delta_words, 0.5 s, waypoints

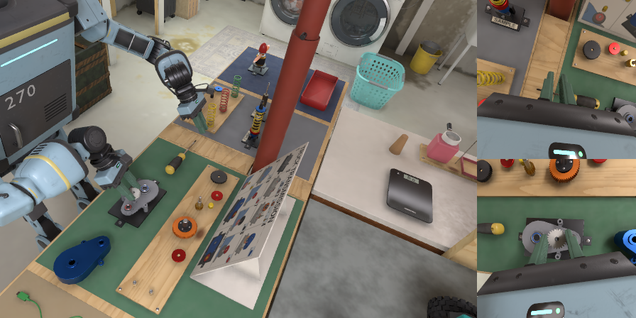R -186 804 600, 52 85 -8, -15 0 -99, 34. L -1 768 879, 48 86 -18, -34 -1 -94, 12. Base. Camera 884, 12 71 69, 99 -16 0

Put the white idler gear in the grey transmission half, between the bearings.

R left 1 down 17 close 12 L right 0 B500500500
